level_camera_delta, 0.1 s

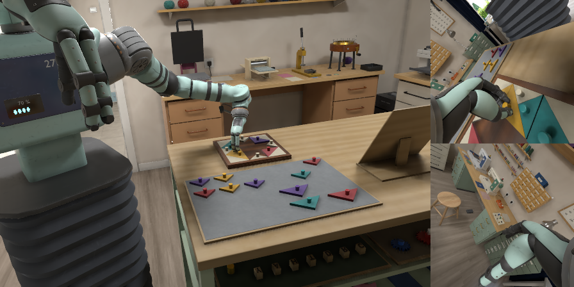R -138 80 310, -1 100 0, 64 0 -77, 81, tips 13 -10 103, 18 89 104, 3 90 105. L 49 491 1114, 0 100 1, 15 -1 99, 6, tips 13 -29 105, 20 -49 105, 5 -47 105. Base. Camera 522, -2 39 92, 100 6 0

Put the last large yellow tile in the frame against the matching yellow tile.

R500500500 L500501500500500500507t500504500i500496500m500495500 B500500500
